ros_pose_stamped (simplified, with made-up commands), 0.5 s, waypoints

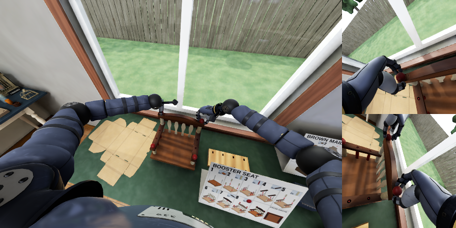R 607 -61 294, 0 -1 -100, 57 82 -1, 31, tips 15 24 125, 24 70 125, 5 70 125, -10 41 59, -22 40 54. L 612 212 295, 0 0 -100, -97 -26 0, 29, tips 16 -25 124, 24 -69 125, 6 -69 125, -10 -43 56, -22 -41 51. Base. Head 14 49. Camera 125 19 878, 63 16 -76, 25 -97 0
right_pose: {position: {x: 0.6070, y: -0.0612, z: 0.2938}, orientation: {x: 0.299, y: 0.954, z: -0.004, w: 0.000}}
right_gripper: {position: 0.0310}
right_thumb: {thumb_x: 0.0150, thumb_y: 0.0239, thumb_z: 0.1247}
right_index: {index_x: 0.0237, index_y: 0.0699, index_z: 0.1255}
right_middle: {middle_x: 0.0055, middle_y: 0.0699, middle_z: 0.1251}
right_ring: {ring_x: -0.0099, ring_y: 0.0410, ring_z: 0.0590}
right_little: {little_x: -0.0219, little_y: 0.0400, little_z: 0.0538}
left_pose: {position: {x: 0.6124, y: 0.2117, z: 0.2948}, orientation: {x: 0.794, y: -0.608, z: 0.001, w: 0.001}}
left_gripper: {position: 0.0293}
left_thumb: {thumb_x: 0.0160, thumb_y: -0.0248, thumb_z: 0.1241}
left_index: {index_x: 0.0236, index_y: -0.0688, index_z: 0.1248}
left_middle: {middle_x: 0.0057, middle_y: -0.0695, middle_z: 0.1250}
left_ring: {ring_x: -0.0100, ring_y: -0.0426, ring_z: 0.0562}
left_little: {little_x: -0.0217, little_y: -0.0414, little_z: 0.0513}
base: {forward: 0.0000, left: 0.0000, turn_left: 0.000}
head: {pan: 0.251, tilt: 0.861}

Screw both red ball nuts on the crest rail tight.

right_pose: {position: {x: 0.6083, y: -0.0609, z: 0.2944}, orientation: {x: -0.102, y: 0.995, z: -0.002, w: 0.000}}
right_gripper: {position: 0.0290}
right_thumb: {thumb_x: 0.0150, thumb_y: 0.0268, thumb_z: 0.1237}
right_index: {index_x: 0.0237, index_y: 0.0686, index_z: 0.1255}
right_middle: {middle_x: 0.0065, middle_y: 0.0699, middle_z: 0.1250}
right_ring: {ring_x: -0.0098, ring_y: 0.0405, ring_z: 0.0659}
right_little: {little_x: -0.0209, little_y: 0.0395, little_z: 0.0600}
left_pose: {position: {x: 0.6124, y: 0.2118, z: 0.2938}, orientation: {x: 0.968, y: -0.250, z: -0.001, w: 0.000}}
left_gripper: {position: 0.0295}
left_thumb: {thumb_x: 0.0153, thumb_y: -0.0251, thumb_z: 0.1241}
left_index: {index_x: 0.0236, index_y: -0.0690, index_z: 0.1258}
left_middle: {middle_x: 0.0067, middle_y: -0.0685, middle_z: 0.1250}
left_ring: {ring_x: -0.0099, ring_y: -0.0404, ring_z: 0.0662}
left_little: {little_x: -0.0209, little_y: -0.0395, little_z: 0.0584}
base: {forward: -0.0001, left: 0.0000, turn_left: 0.000}
head: {pan: 0.253, tilt: 0.861}
